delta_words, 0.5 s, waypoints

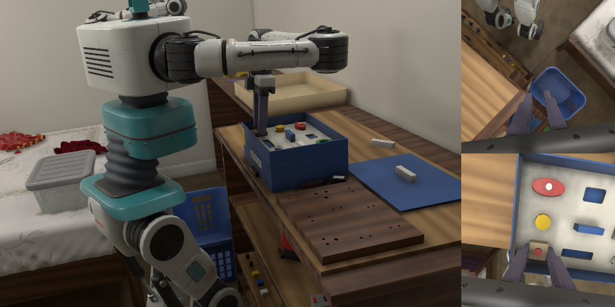R 47 398 1259, -10 99 -3, 22 0 -98, 39. L -194 295 1639, 0 100 0, -90 0 43, 25. Base. Camera 510, -4 35 94, 99 10 0

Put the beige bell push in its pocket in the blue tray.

R down 2 open 15 B500500500
